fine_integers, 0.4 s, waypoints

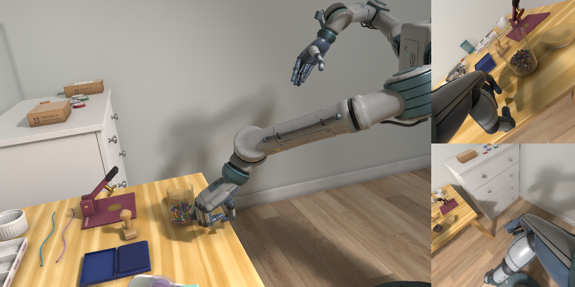R 421 -88 282, 9 71 -70, 77 -50 -40, 93, tips 15 -10 122, 21 103 119, 4 105 123, -13 105 119, -28 101 98. L 662 437 19, 0 -2 -100, -92 -39 1, 15, tips 17 -24 104, 17 -72 105, 6 -37 87, -9 -31 79, -18 -33 70. Camera 458 1170 493, 22 -92 -33, -97 -20 -11
42105,-8806,28173,-22011,-9847,-5316,9310,1483,-972,12204,2127,10338,11906,394,10506,12291,-1255,10536,11947,-2836,10149,9843,66194,43690,1861,26062,-17222,91,1491,1727,-2420,10400,1699,-7157,10543,633,-3664,8706,-875,-3133,7865,-1849,-3253,7045

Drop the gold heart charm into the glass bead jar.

42075,-8813,28179,-22001,-9846,-5317,9310,1481,-970,12205,2128,10337,11907,393,10506,12291,-1256,10535,11947,-2837,10149,9843,66963,44265,-415,26043,-17230,129,1518,1671,-2387,10356,1681,-7175,10547,625,-3638,8733,-886,-3180,7811,-1754,-3199,7018
